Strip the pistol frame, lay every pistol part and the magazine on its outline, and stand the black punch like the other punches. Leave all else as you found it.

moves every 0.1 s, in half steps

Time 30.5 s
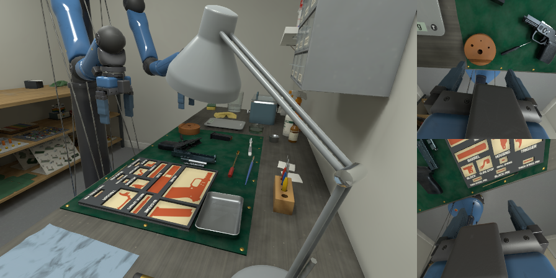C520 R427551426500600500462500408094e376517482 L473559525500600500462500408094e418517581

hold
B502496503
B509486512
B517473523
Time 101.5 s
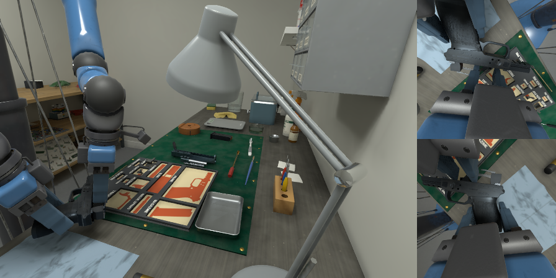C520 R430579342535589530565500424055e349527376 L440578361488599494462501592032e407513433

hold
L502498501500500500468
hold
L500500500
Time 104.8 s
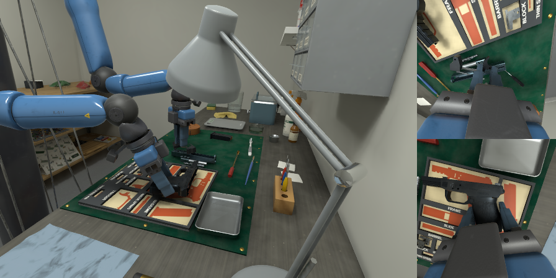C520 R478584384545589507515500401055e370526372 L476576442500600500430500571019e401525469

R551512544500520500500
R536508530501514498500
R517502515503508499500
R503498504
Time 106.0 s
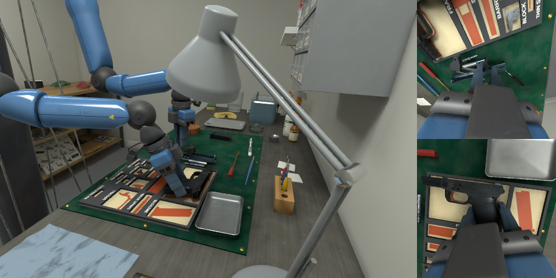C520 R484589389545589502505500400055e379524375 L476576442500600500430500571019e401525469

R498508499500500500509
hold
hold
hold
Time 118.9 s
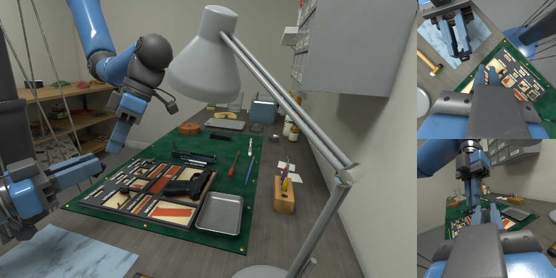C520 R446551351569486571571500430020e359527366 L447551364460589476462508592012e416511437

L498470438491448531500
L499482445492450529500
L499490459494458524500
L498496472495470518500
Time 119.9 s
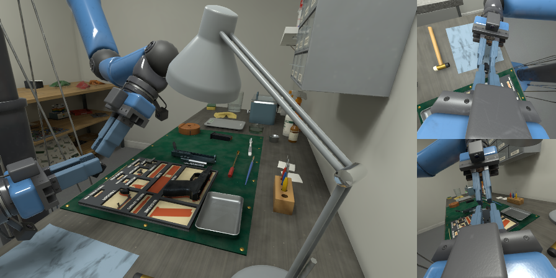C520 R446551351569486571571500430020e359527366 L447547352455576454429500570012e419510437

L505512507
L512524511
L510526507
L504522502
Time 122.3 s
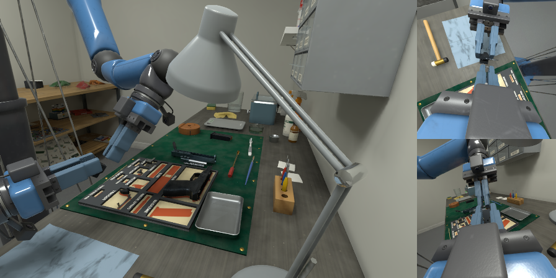C520 R446551351569486571571500430020e359527366 L449553359456580458434503575008e418511439

L486554567508542471500
L485560573508548466500
L483562577510550467500
L484562575510548467500
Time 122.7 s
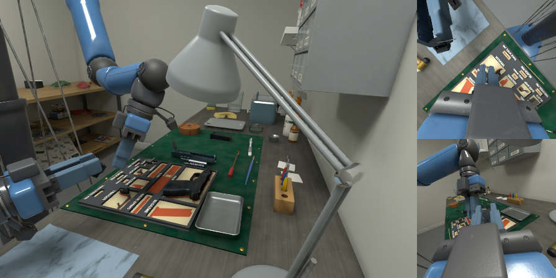C520 R446551351569486571571500430020e359527366 L446566374466591478466509594008e411517445

L487560574508548466500
L488560572508548466500
L488558572510548467500
L490556569510546467500
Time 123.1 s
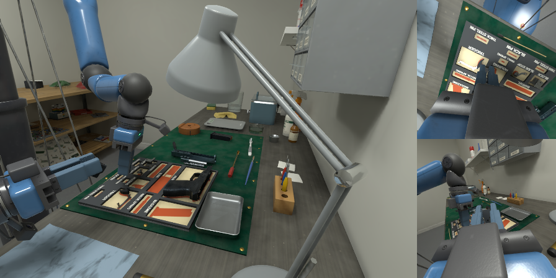C520 R446551351569486571571500430020e359527366 L443580391486599494505506600008e399523455

L492544554507536472500
L494530538505526482500
L497514519503514490500
L500504504
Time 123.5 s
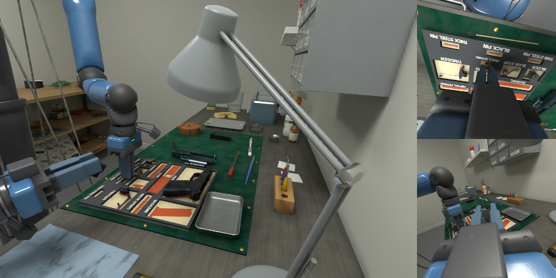C520 R446551351569486571571500430020e359527366 L442587400500600500526500597008e392526462

hold
hold
hold
hold
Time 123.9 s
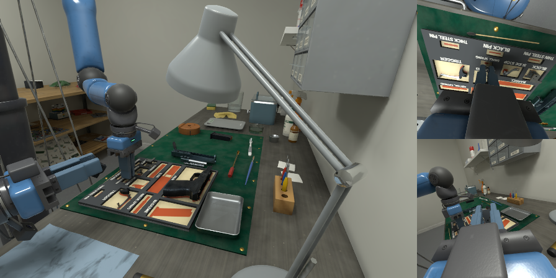C520 R446551351569486571571500430020e359527366 L442587400500600500526500597008e392526462

L498506499
L499514497499498502500
L501516498
L501512498500500500508
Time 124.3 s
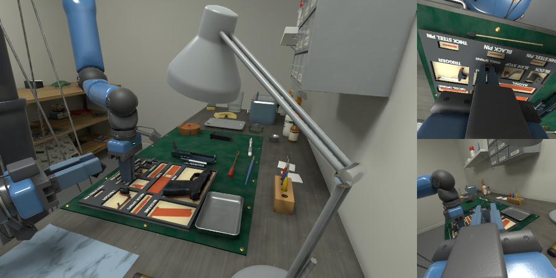C520 R446551351569486571571500430020e359527366 L442590399500600500525500597008e393526462

hold
hold
hold
hold
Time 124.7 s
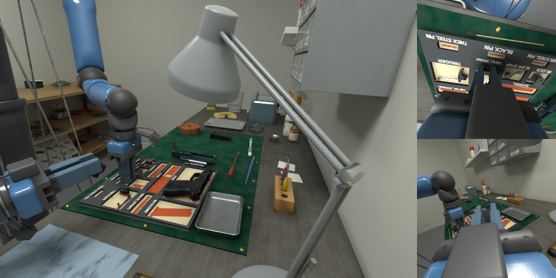C520 R446551351569486571571500430020e359527366 L442590399500600500525500597016e393526462

hold
R522508505499506506500 L502484501
R546516510496514512500 L503466504500496500535
R560520515496520516500 L511468517496480500500
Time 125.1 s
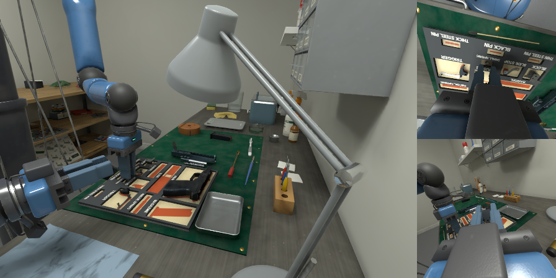C520 R453553352575491566566503425020e358527367 L442585400500600499522501598016e392526462

R568524517494524521500 L521478533492460503500
R570528522493526523500 L532482548492448503500
R568530526494526524500 L538484558492442503500
R563536530494528526500 L541484561492440503500
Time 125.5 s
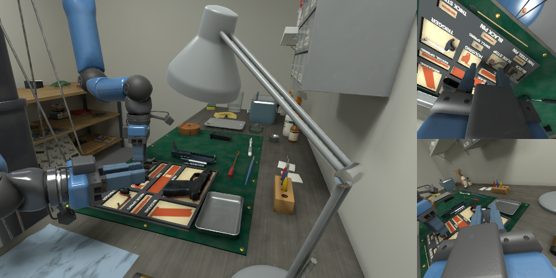C520 R468560357586508551550509414020e356528370 L450581411499600492481507598050e390527468

R556540535493532528500 L545486566492440503500
R541542543491536531500 L548488569492440503500
R524542546490536533500 L549490572492444503500
R507530539494530526500 L539492560493456501500
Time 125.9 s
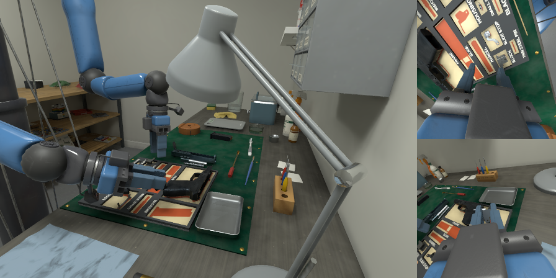C520 R476569367591532527524512404020e350528373 L460579426502599486441513580051e389527472

R497520532495522518500 L531494545496466500500
R493520528496518516500 L526496538497470501500
R492518525497516514500 L527496536497472501500
R486518527495514513500 L527496539497472501500
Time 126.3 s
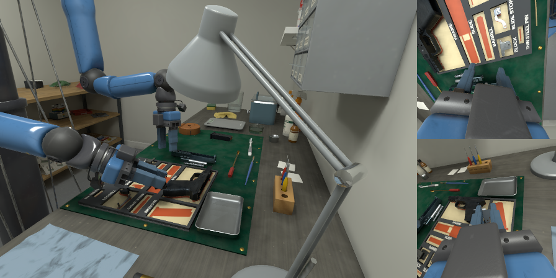C520 R474573373589543513510511401020e345527373 L466578435505598483424514564051e389527473

R484518528495514513500 L530496542497472501500
R481514528498514513500 L529496544496472500500
R479514528498514513500 L529496544496470500500
R470520532497516514500 L535498554495462502500
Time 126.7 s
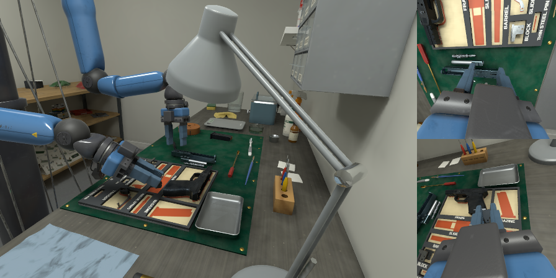C520 R469577380586552503498508400020e342527371 L473577445508598481411516543051e390527474

R461522536496518516500 L547498567494454504500
R455522540495520518500 L553498577492448503500
R450522544494522520500 L558498584493442501500
R450520542495520518500 L558500588492440503500
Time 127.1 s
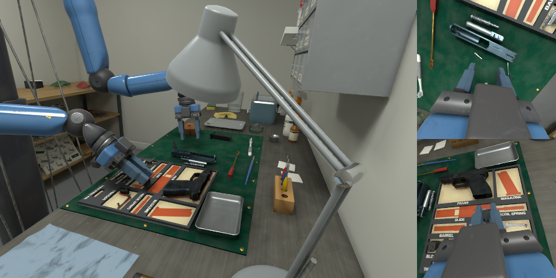C520 R459582389577563488482503402020e342527367 L485577463514597480401515502051e396527475

R456518534497518514500 L556500587492442503500
R470512523497512510500 L556502585493442501500
R487504512 L556502583492440503500
L556504580492440503500
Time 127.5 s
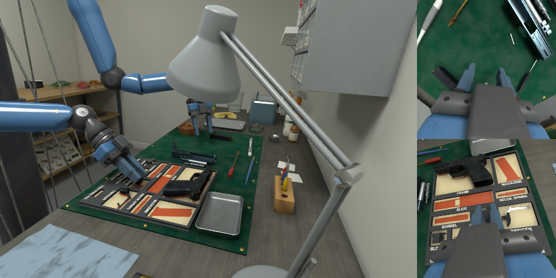C520 R453584393572567481475500403020e343527365 L498578482521596481411511457051e405525479

L553504577492440503500
L548506574492440503500
R500500500 L545508570493442501500
L543508565493442501500
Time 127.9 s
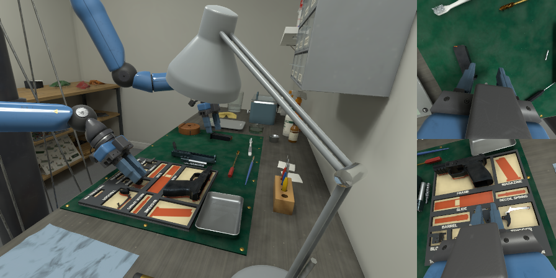C520 R454584393572567482475500403020e343527365 L508580498527595486439506421051e414521485

L541508561492440503500
L532508552494448504500
L522506536495462502500
L514504521497476501500
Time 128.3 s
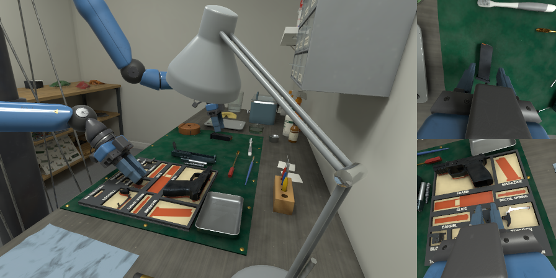C520 R454584393572567482475500403020e343527365 L515581509530595491470500404051e421517489

L505500507500490500500
hold
hold
hold
L500500500
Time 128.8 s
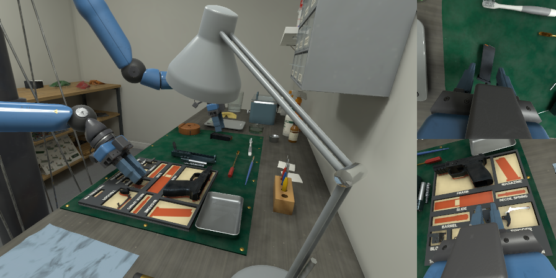C520 R453584393572567482475500403020e343527365 L515581509530595492473500404051e422517489

hold
hold
hold
R497506501 L498510499500498500500
R497512501 L498524499500496500500
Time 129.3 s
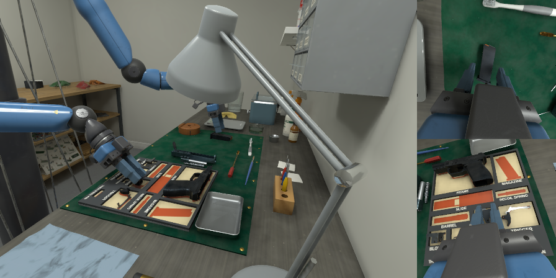C520 R453585393572567482475500403020e343527365 L515583509530595492473500404051e422517489

R497514501 L498530499
R499512502 L500530500
R500508500 L500526500
L499518502
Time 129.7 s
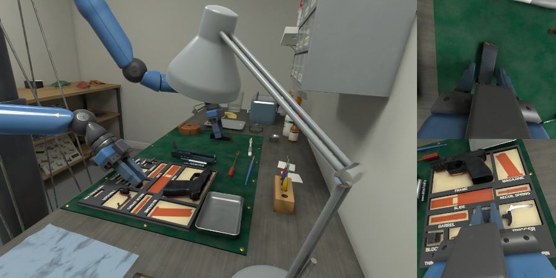C520 R453587393572567482475500403020e344527366 L515589509530595492474500403051e423517489

L499508502
hold
hold
R500498500500500500510 L500500500500500500460
R500498500500500500508 L500500500500500500460
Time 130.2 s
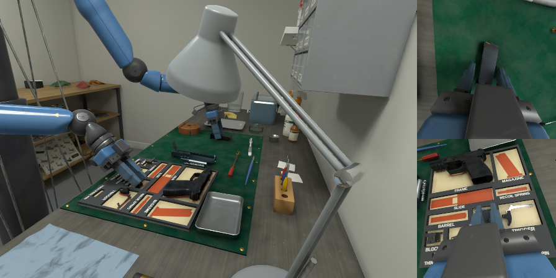C520 R453587393572567482475500403020e344527366 L515590509530595492474500403051e423516489

L500500500500500500460
hold
L500498500500500500465
hold
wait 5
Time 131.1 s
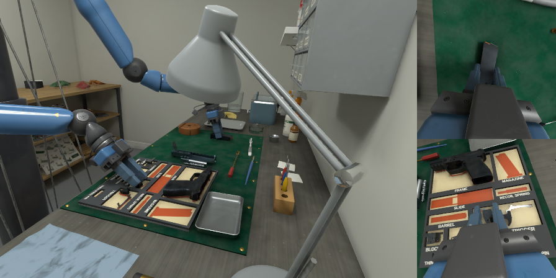C520 R453587393572567482475500403028e344527366 L515590509530595492474500403030e423516489

R500484500 L499482497
R502466496 L497464492
R506460479 L490460463500496500500
R516460456501498503500 L481466432500494500500
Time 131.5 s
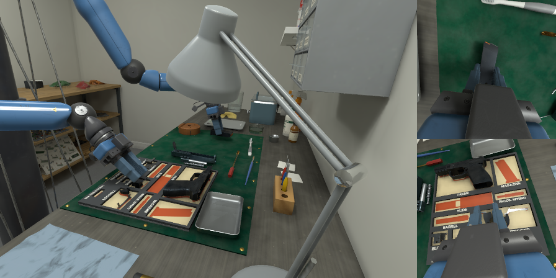C520 R454581392572567482475500403028e342527365 L514584506530595493475500403030e420518487

R524456436500494504500 L477470409500494500500
R526452423501492503500 L475472400500494500500
R524452418501494503500 L472476396500492500500
R520450418500494504500 L471480398498494499500
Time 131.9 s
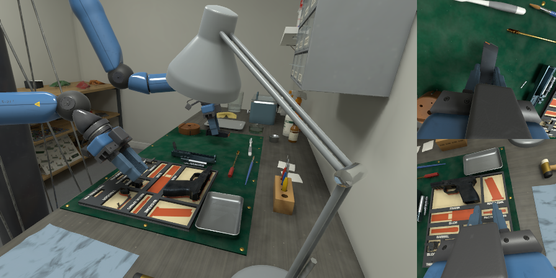C520 R459571376571569486480501402028e339526369 L508578484530595495481501402030e411523479

R514446420500492504500 L473484399498494499500
R507446420498492504500 L473486399499494502500
R498448420498492504500 L472490396499496502500
R489446420500492504500 L473492394498496499500
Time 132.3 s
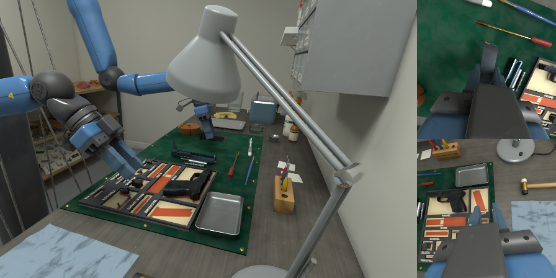C520 R461559358569571490486500401028e341527373 L502575461530595496485501401030e405524473

R482446421499492506500 L473494394498494499500
R477446423499492506500 L472496396500494500500
R468446427500492504500 L472498396500496500500
R459446430500494504500 L472500396499496502500
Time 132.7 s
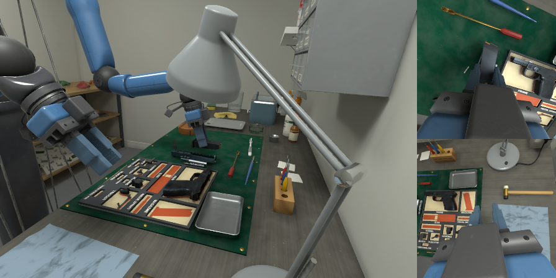C520 R456547340567574495493500400028e347527375 L497574437531595498489501401030e404524467

R455448434500494504500 L471502398499494502500
R453452438500494504500 L471502398498494499500
R460462450500494504500 L472504396498496499500
R472474468500496504500 L472508396500496500500
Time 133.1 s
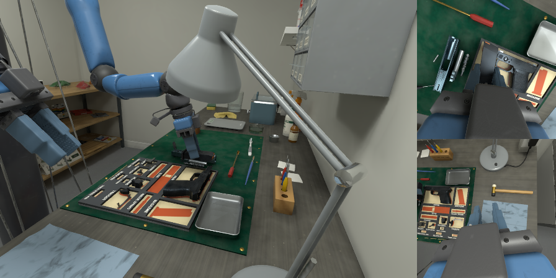C520 R446536327565576499498500400028e352528373 L490575414531595499494501400030e406523460

R486488484 L472510396500494500500
L472512396497494501500
L474516397497496501500
L473520399500494500500
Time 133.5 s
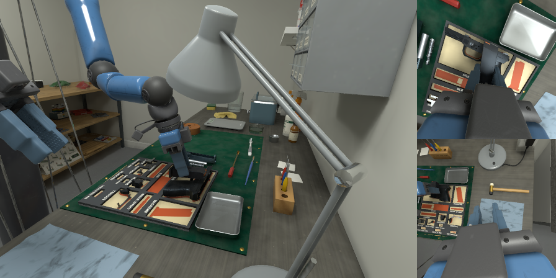C520 R444535325564577499499500400028e353528372 L484578391531595500498500400030e410518447

L472524400500494500500
L475526404500494500500
L481522423497494501500
L484516447497496501500
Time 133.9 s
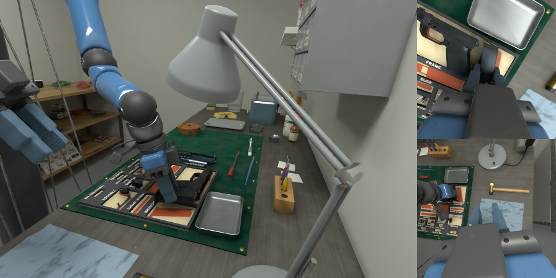C520 R444535325564577499498500400028e353528372 L479584370531595502503501400030e414509432

L493508474
hold
L499498502
R499498502
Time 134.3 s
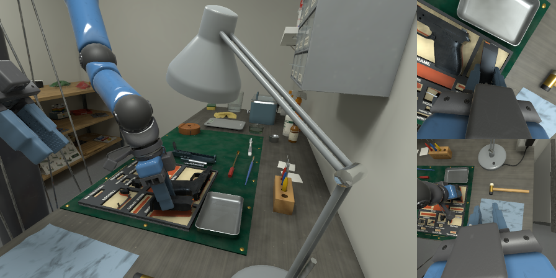C520 R444535325564577499498500400028e353528372 L478585367531595501504500400030e415507429

hold
hold
L499508502
L496516503
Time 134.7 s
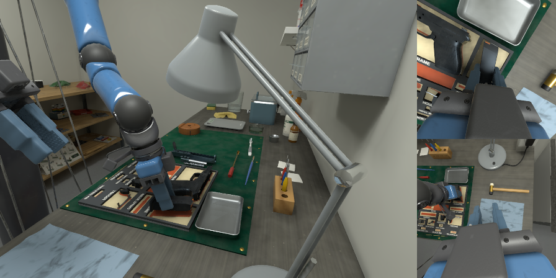C520 R444535325564577499498500400028e353528372 L478586367531595501504500400030e415507429

L496518503500502500500
L499514502500502500510
L500508500500500500508
L500502500
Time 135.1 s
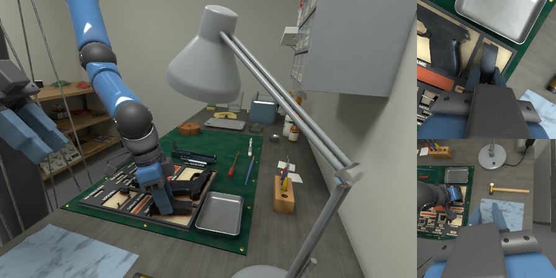C520 R444535325564577499498500400028e353528372 L478589367531595501503500400030e416506428

hold
hold
hold
hold
hold
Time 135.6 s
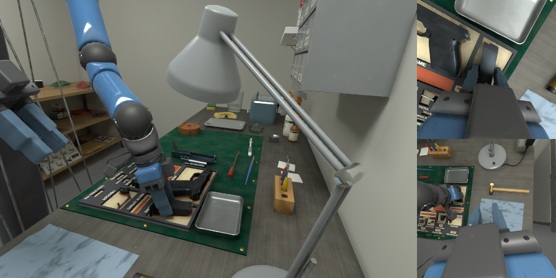C520 R444535325564577499498500400028e353528372 L478589367531595501503500400038e416506428

L500482500
L500466504500500500506
L505462530500504504500
L509466556503510508500
